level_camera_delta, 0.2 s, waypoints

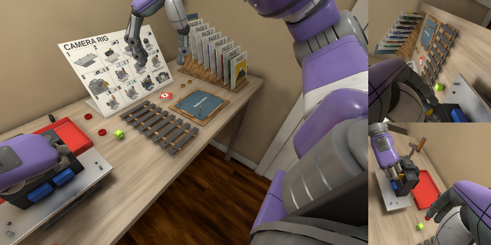R -45 114 307, 0 100 0, -100 0 -1, 59, tips 15 9 124, 21 84 125, 4 84 125, -13 84 121. L -266 269 157, -42 81 40, -67 2 -75, 13, tips 15 -33 124, 23 -61 126, 7 -60 124, -10 -40 66. Base. Head -50 43. Camera 434, 0 68 73, 100 0 0

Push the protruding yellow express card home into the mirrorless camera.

R500500500500500500499t500500500i500500500m500500500r500500500 L492499506500500500501t500500500i500500500m500499501r500500500 B500500500
